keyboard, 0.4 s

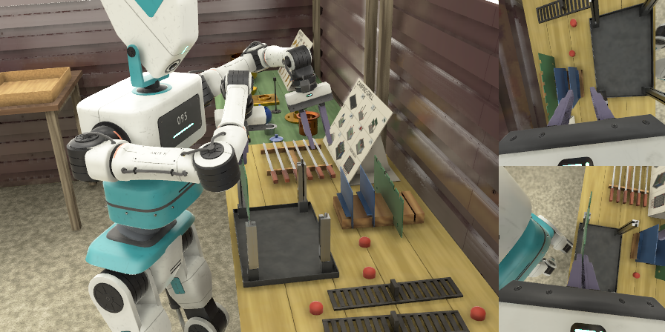R -58 631 1392, -4 94 34, 100 0 10, 3. L 174 646 1517, 23 97 -10, -97 21 -11, 42. Base. Camera 920, -2 43 90, 100 6 0

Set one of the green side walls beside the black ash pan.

R> f8 s1 x3
